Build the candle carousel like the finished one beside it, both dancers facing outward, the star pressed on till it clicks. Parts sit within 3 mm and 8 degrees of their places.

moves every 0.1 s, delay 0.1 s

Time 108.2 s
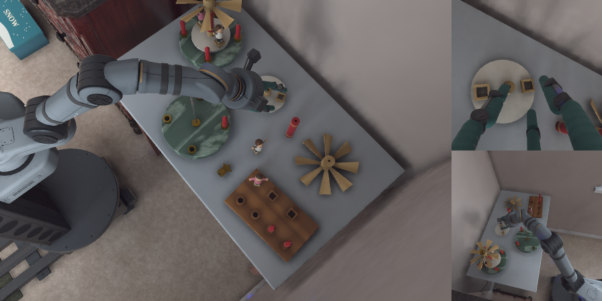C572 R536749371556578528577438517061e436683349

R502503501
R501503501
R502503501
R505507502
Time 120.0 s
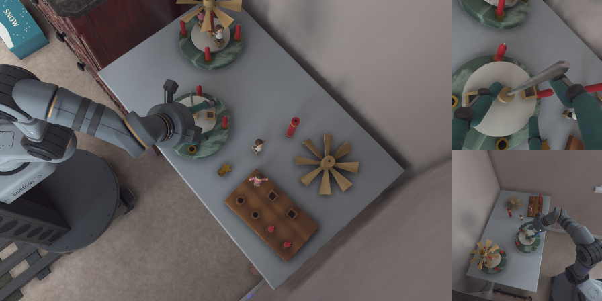C572 R488738350543578546566439543081e402664332

R500515500
R500507500
hold
hold
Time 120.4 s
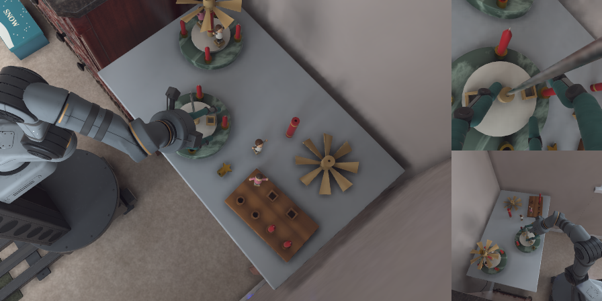C572 R488746350543578546566439543081e405665331

hold
R500500500500500500513
hold
hold
hold
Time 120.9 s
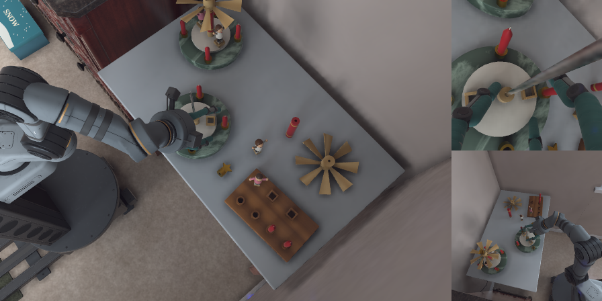C572 R488746350543578545566439543086e405665331

hold
hold
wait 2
R498495497
R494486493501501501500
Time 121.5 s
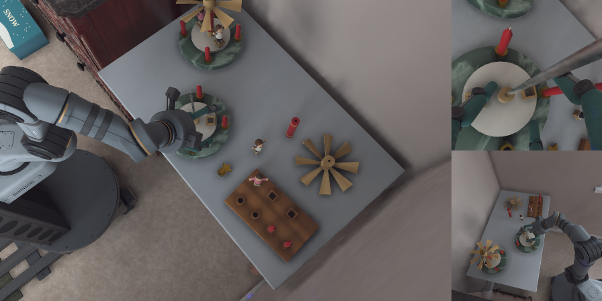C572 R488746350543578545566439543094e405665331

R495480483503504502500
R501478471505509503500
R510482461509514506500
R519487456512518508500
